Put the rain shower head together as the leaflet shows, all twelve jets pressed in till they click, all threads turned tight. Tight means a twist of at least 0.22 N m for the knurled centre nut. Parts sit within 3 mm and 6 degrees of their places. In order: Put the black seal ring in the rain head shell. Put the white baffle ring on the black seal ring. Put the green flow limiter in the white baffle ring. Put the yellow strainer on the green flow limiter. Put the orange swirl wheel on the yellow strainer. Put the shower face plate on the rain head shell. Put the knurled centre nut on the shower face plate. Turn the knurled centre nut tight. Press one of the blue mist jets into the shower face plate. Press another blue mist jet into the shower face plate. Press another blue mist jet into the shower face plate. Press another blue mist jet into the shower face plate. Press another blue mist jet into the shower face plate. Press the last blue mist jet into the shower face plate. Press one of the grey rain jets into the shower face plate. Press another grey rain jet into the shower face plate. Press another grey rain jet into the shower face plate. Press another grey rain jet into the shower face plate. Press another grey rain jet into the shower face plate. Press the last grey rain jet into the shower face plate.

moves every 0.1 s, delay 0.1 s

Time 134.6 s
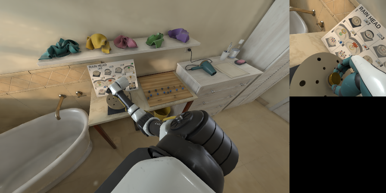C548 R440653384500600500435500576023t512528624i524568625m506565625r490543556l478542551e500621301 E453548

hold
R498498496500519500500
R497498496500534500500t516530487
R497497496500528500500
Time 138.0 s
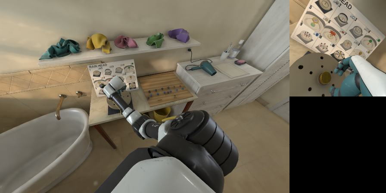C548 R450647387500600500484500599036t515522624i523572625m506572625r490540566l479539560e501622300 E453548

R552509512
R552510512
R550512512
R550514512
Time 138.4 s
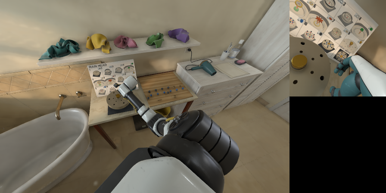C548 R471652392500600500484500599036t515522624i523572625m506572625r490540566l479539560e522623304 E453548

R551515512
R551514512500499500500
R549514512
R547513512
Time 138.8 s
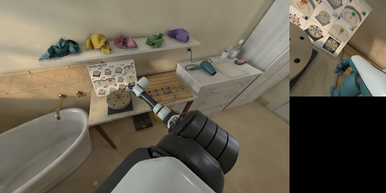C548 R492659397500600500483500599036t515522624i523572625m506572625r490540566l479539560e543618306 E453548

R541512510
R534509508
R527507506
R518504504
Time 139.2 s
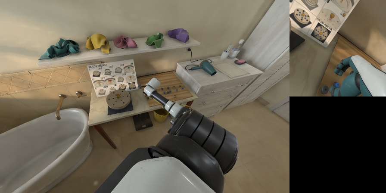C548 R508664402500600500483500598036t515522624i523572625m506572625r490540566l479539560e554613307 E453548

R508501501
hold
hold
hold
